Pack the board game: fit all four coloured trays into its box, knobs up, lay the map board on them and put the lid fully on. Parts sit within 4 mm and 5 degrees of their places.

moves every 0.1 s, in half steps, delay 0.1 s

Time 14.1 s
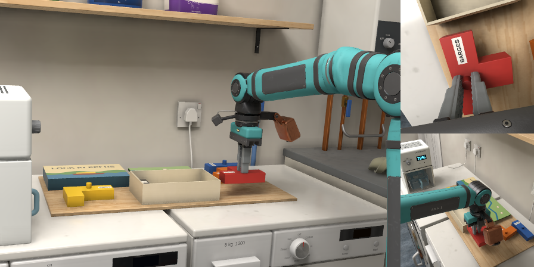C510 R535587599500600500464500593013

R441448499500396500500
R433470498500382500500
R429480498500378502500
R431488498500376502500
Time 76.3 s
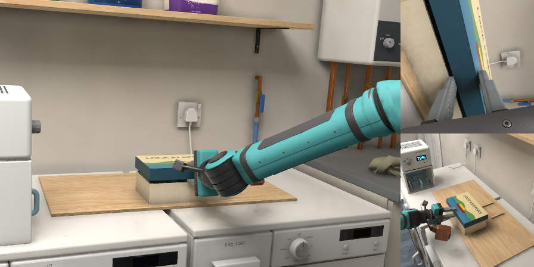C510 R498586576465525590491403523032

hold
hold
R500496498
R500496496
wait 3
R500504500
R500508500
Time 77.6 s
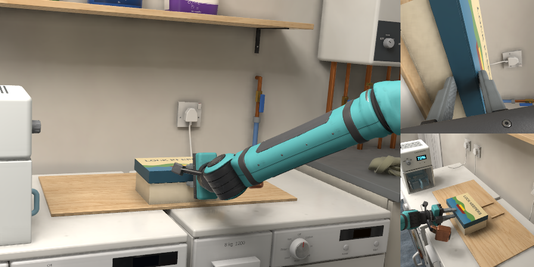C510 R498588576465524590491403523032

hold
R502502498
hold
hold
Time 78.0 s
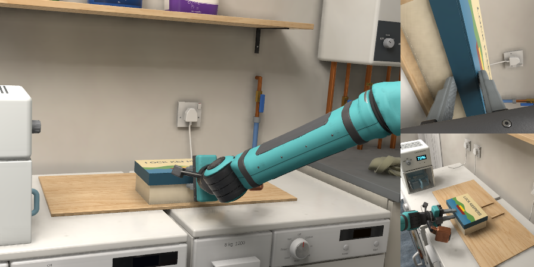C510 R498589576465525590491403523032

hold
R502504500
R502510500
R502520500500500500500
R502526498
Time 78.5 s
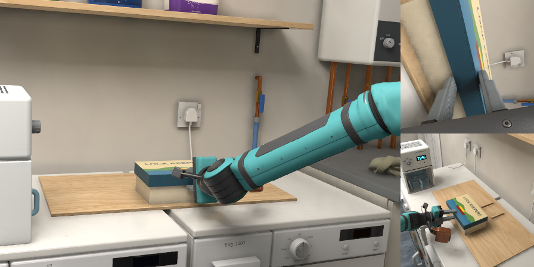C510 R498591576465525590491403523032

R502526498
R500520498
R502512500
hold
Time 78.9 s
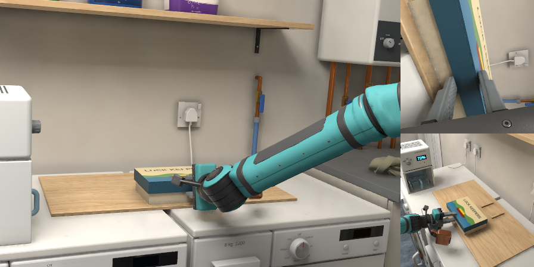C510 R498595576465525590491403523032

R502500500500500500500
hold
hold
R502496498500500500510
hold
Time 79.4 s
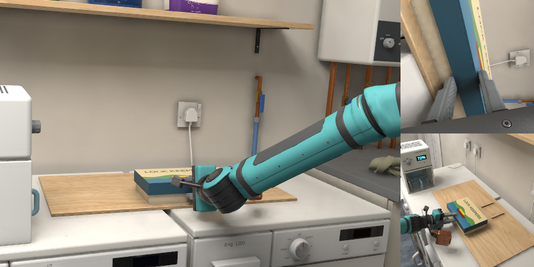C510 R498596576465525590491403523032

hold
hold
R502498498
R505498491
R508498481
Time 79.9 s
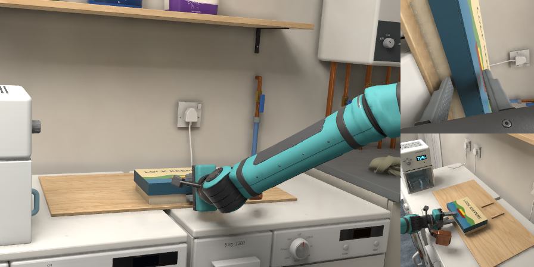C510 R498596576465525590491403523042

R512494468
R515484460
R517460458
R517436460
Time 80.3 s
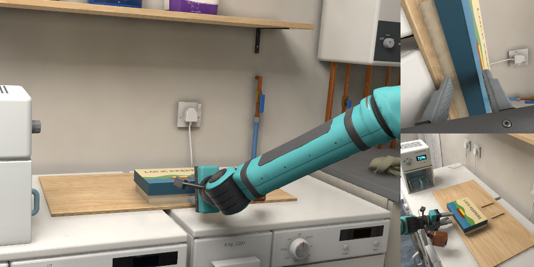C510 R500594571465525590491403523042

R516420462
R514420466
R511434473
R510454479
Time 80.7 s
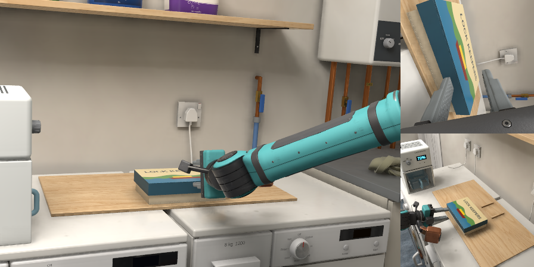C510 R502582565465525590491403523042

hold
R503488494
hold
hold
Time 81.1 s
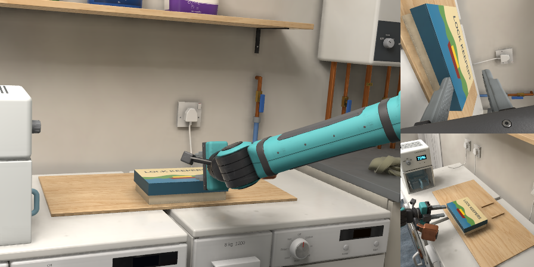C510 R503578563465525590491403523042

hold
hold
hold
hold
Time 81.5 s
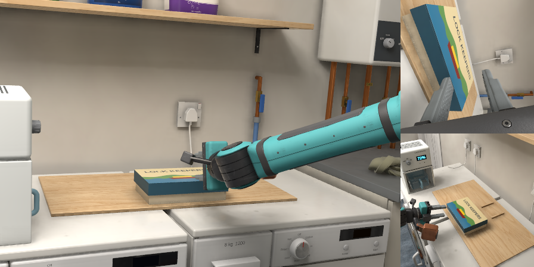C510 R503578563465525590491403523042

hold
hold
hold
hold
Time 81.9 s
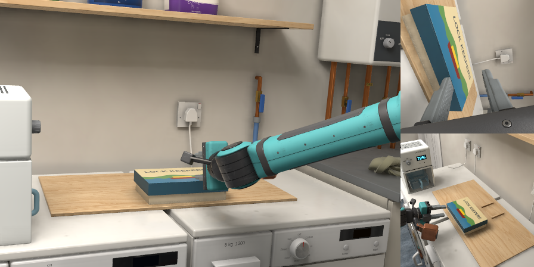C510 R503578563465525590491403523042

done
